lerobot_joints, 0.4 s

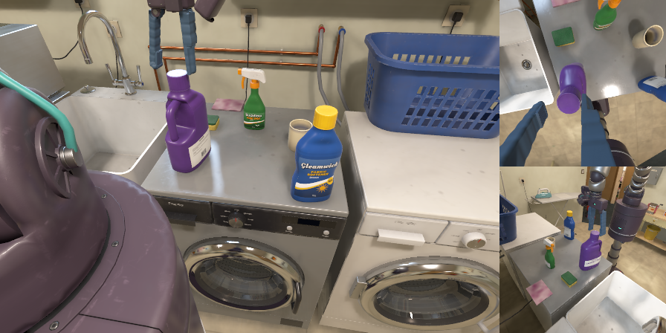R joints -27 15 17 15 -23 25 -169, 609 53 1150, -5 1 -100, -5 -100 -1, 80. Torso joints 386. Camera -53 -215 1397, 76 12 -64, 16 -99 -1
{"j1.pos": -26.6, "j2.pos": 15.3, "j3.pos": 17.3, "j4.pos": 14.5, "j5.pos": -23.4, "j6.pos": 24.9, "j7.pos": -169.1, "grip.pos": 69, "t1.pos": 385.9}

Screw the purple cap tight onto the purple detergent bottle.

{"j1.pos": -22.2, "j2.pos": 10.0, "j3.pos": 16.6, "j4.pos": 19.8, "j5.pos": -30.3, "j6.pos": 21.4, "j7.pos": -154.4, "grip.pos": 69, "t1.pos": 386.4}
